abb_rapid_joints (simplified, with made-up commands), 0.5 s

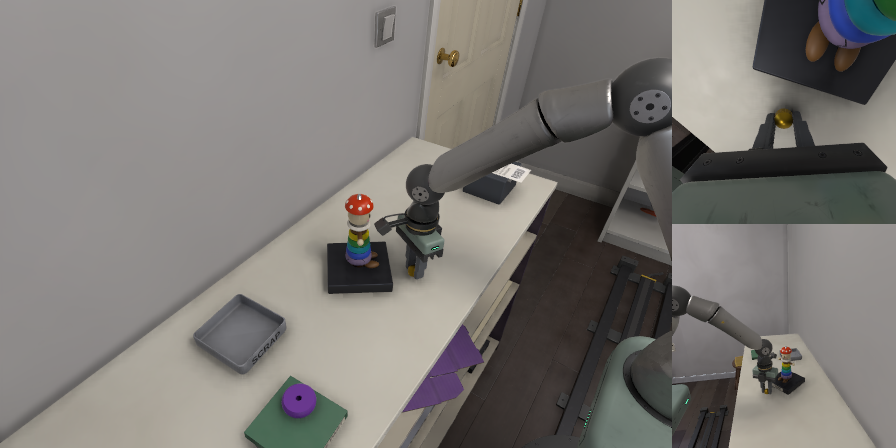R joints 6 30 13 105 -9 46 -50, 543 38 18, 0 0 -100, 88 -47 0, 25. Torso joints 400. Camera 243 680 701, 49 -60 -63, -79 -62 -2
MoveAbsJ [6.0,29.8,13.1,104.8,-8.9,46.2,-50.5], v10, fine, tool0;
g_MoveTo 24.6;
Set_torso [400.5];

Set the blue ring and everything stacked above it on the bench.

MoveAbsJ [7.4,27.7,13.7,107.1,-7.1,42.9,-50.2], v20, fine, tool0;
g_MoveTo 43.6;
